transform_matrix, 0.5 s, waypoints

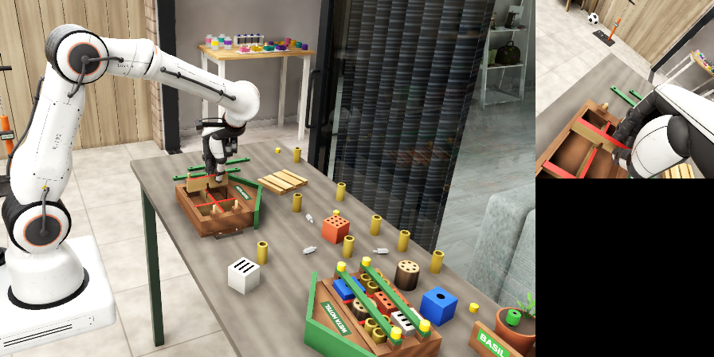R 545 201 105, 0 -2 -100, -1 100 -2, 2, tips 22 49 176, 34 73 178, 10 73 177, -14 60 80, -31 60 72. Base. Camera 86 -987 720, 42 79 -44, 89 -45 4
matrix: -1.000 -0.005 0.002 0.545 -0.005 1.000 -0.018 0.201 -0.001 -0.018 -1.000 0.105; gripper: 0.002; thumb: 0.022 0.049 0.176; index: 0.034 0.073 0.178; middle: 0.010 0.073 0.177; ring: -0.014 0.060 0.080; little: -0.031 0.060 0.072
base: 0.000 0.000 0.000

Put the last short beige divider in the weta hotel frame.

matrix: -1.000 0.004 -0.009 0.546 0.004 1.000 -0.011 0.202 0.009 -0.011 -1.000 0.098; gripper: 0.000; thumb: 0.025 0.069 0.170; index: 0.031 0.062 0.173; middle: 0.008 0.064 0.172; ring: -0.014 0.061 0.080
